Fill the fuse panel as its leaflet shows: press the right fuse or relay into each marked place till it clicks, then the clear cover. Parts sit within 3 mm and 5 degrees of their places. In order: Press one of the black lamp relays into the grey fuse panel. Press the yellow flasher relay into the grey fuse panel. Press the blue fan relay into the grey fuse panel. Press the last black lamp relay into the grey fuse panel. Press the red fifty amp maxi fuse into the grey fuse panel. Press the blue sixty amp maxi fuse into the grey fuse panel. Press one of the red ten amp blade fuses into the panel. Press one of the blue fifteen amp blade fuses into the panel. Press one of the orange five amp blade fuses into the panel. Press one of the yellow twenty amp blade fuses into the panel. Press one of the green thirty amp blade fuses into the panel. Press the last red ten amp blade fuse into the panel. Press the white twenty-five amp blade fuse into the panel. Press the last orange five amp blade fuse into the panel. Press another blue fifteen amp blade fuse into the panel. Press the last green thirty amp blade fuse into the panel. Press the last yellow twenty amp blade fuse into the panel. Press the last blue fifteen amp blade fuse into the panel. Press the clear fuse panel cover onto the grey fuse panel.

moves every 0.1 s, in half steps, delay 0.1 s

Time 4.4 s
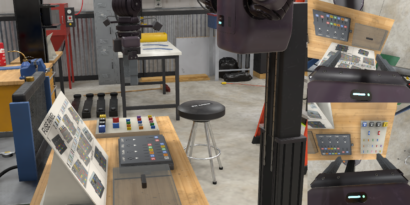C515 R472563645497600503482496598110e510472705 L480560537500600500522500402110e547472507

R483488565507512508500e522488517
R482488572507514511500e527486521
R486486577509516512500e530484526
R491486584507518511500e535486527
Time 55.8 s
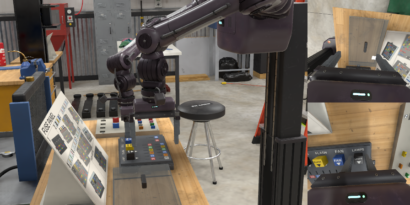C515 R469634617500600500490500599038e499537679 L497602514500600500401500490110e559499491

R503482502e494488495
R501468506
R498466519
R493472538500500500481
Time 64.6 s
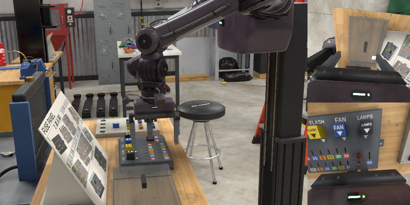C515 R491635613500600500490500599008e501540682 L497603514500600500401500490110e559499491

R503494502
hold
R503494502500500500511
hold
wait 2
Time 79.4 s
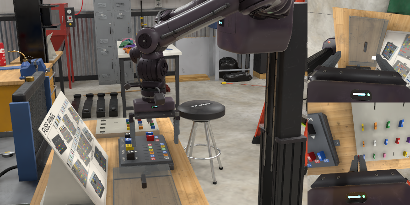C515 R490630651500600500490500599005e513530715 L497602514500600500401500490110e559499491

R502488393e456522410
R502490393e461518404
R502492393
R502496393
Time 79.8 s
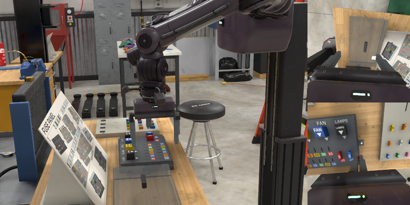C515 R490627626500600500490500599005e503535695 L497602514500600500401500490110e559499491

R502500393
R501502394
R501504394
R502506396e506498388
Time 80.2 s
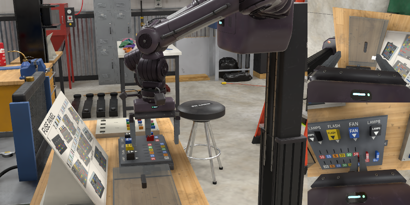C515 R490628602500600501490499599005e499539672 L497603514500600500401500490110e559499491

R502506396
R500506402
R502510413
R502514438
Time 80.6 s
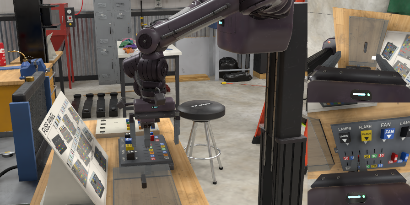C515 R489629578501600501490499599005e502538647 L497603514500600500401500490110e559499491

R503514464
R501508486
hold
hold
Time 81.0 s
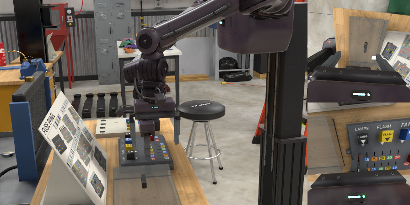C515 R489632568500600501490499599005e507538635 L497603514500600500401500490110e559499491

hold
hold
hold
R504498505
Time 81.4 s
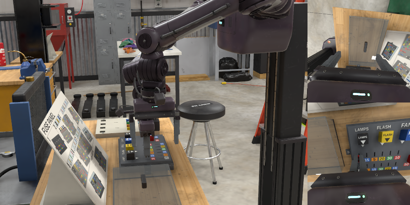C515 R489633568500600500490500599005e507538635 L497602514500600500401500490110e559499491

hold
hold
hold
hold
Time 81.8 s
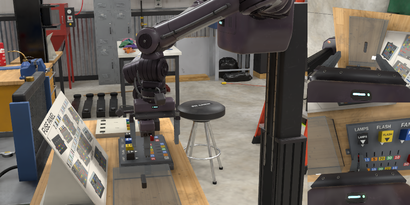C515 R489633568500600500490500599005e507538635 L497603514500600500401500490110e559499491

R502504504
R502508504
R502510504
R502512504
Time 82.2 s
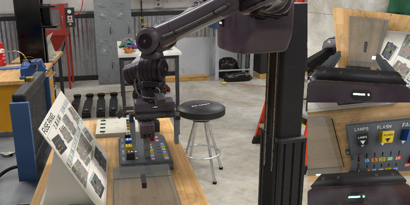C515 R489634568500600500490500599005e507539635 L497603514500600500401500490110e559499491

R502516504
R502518504
R502516504
R502508504
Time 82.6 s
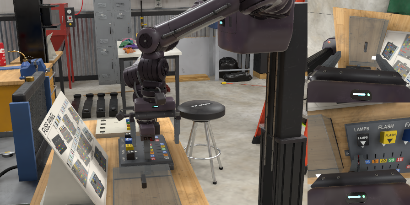C515 R489636568500600500490500599005e509539634 L497602514500600500401500490110e559499491

R502504504
R502498504
hold
hold
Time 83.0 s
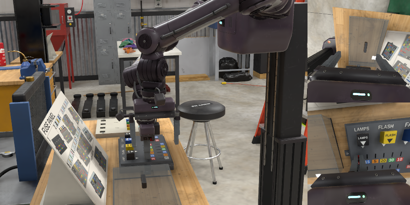C515 R489636568500600500490500599005e508540634 L497603514500600500401500490110e559499491

hold
R502498504499500502510
hold
hold
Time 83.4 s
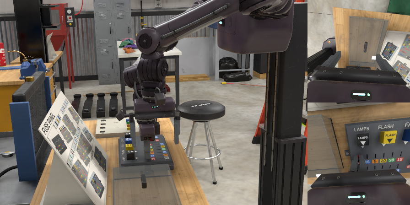C515 R489636568500600500490500599005e508540635 L497602514500600500401500490110e559499491

hold
hold
hold
R503490502
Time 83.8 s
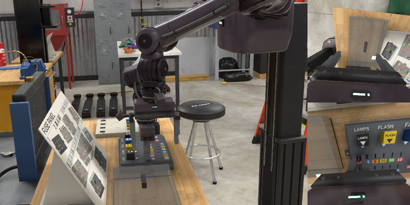C515 R489636568500600500490500599015e508540635 L497602514500600500401500490110e559499491

R503474502
R498468522
R490478555
R484488586e464496579
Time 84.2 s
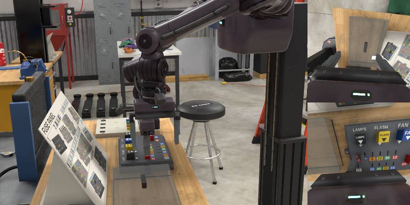C515 R489631571499600500490500599015e506539638 L497603514500600500401500490110e559499491

R482496602
R480500608
R480500608
R481500607
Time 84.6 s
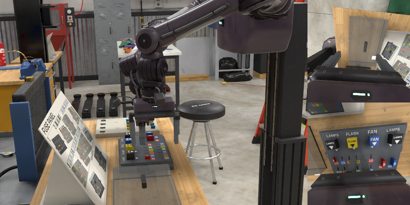C515 R484631594499600500490500599015e499539660 L497602515500600500401500490110e559499491

R479502605e498490587
R479502605e502484585
R478500607e508484582
R480500608e513484581
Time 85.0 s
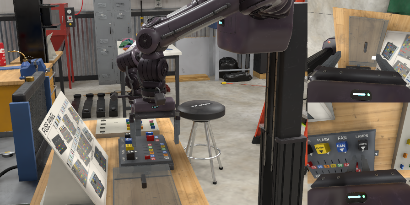C515 R479631617499600500490500599015e499537681 L497603514500600500401500490110e559499491

R480500608
R480500608
R478502607
R478502607
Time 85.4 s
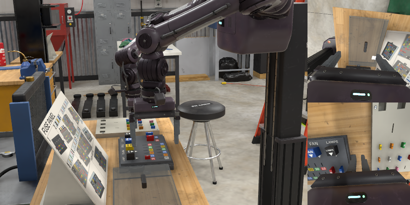C515 R474631641500600500490500599015e504533700 L497602514500600500401500490110e559499491

R479500605
R481500607e525476547
R479502605
R479502603
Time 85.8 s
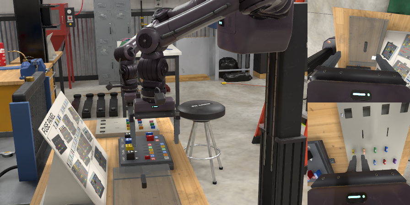C515 R469632664500600500490500599015e511528714 L497602515500600500401500490110e559499491

R483502598
R486506577
R491512551
R496512528
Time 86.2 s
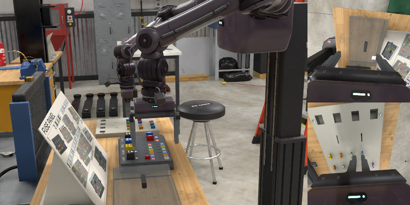C515 R465633683500600500490500599015e517525721 L497602515500600500401500490110e559499491

hold
R502500501
hold
hold
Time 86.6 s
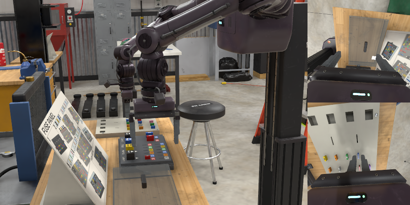C515 R465635686500600500490500599015e517525722 L497602515500600500401500490110e559499491

hold
hold
R501498496
hold
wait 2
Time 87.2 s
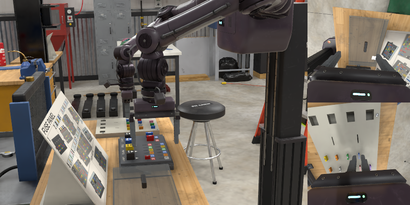C515 R465635685500600500490500599015e517525721 L497602515500600500401500490110e559499491

R503508500
R503520500
R503522500
R501516498
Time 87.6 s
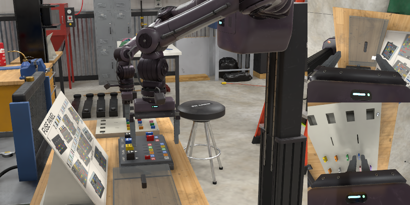C515 R465637685500600500490500599015e517526721 L497602515500600500401500490110e559499491

R503508500
hold
hold
R502498501500500500486
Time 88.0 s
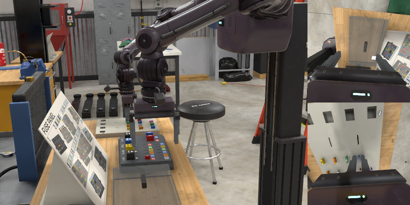C515 R465639685500600500490500599015e516528720 L497602515500600500401500490110e559499491

hold
hold
hold
hold
